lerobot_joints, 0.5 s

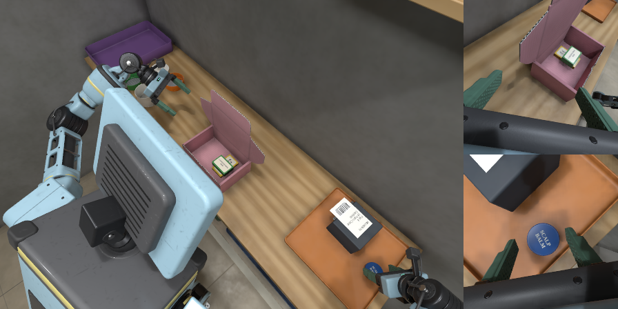R joints 115 84 -74 79 -75 82 -48, 502 -585 56, 30 27 -91, 67 -74 0, 71. L joints 118 56 -63 81 -57 78 -48, 597 270 189, 19 -76 -62, -97 -25 1, 110. Torso joints 333. Base. Camera 172 -279 890, 42 31 -85, 58 -82 -1
{"right_j1.pos": 114.6, "right_j2.pos": 84.2, "right_j3.pos": -74.2, "right_j4.pos": 78.7, "right_j5.pos": -74.8, "right_j6.pos": 81.7, "right_j7.pos": -47.7, "right_grip.pos": 65, "left_j1.pos": 117.8, "left_j2.pos": 56.2, "left_j3.pos": -63.2, "left_j4.pos": 81.2, "left_j5.pos": -56.5, "left_j6.pos": 78.5, "left_j7.pos": -48.2, "left_grip.pos": 100, "t1.pos": 333.0, "forward.pos": 0.0, "left.pos": 0.0, "turn_left.pos": 0.0}

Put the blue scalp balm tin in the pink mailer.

{"right_j1.pos": 110.4, "right_j2.pos": 84.8, "right_j3.pos": -75.9, "right_j4.pos": 79.3, "right_j5.pos": -73.6, "right_j6.pos": 76.2, "right_j7.pos": -49.3, "right_grip.pos": 48, "left_j1.pos": 117.8, "left_j2.pos": 56.2, "left_j3.pos": -63.2, "left_j4.pos": 81.2, "left_j5.pos": -56.5, "left_j6.pos": 78.5, "left_j7.pos": -48.2, "left_grip.pos": 100, "t1.pos": 333.1, "forward.pos": -0.1, "left.pos": 0.2, "turn_left.pos": 0.0}
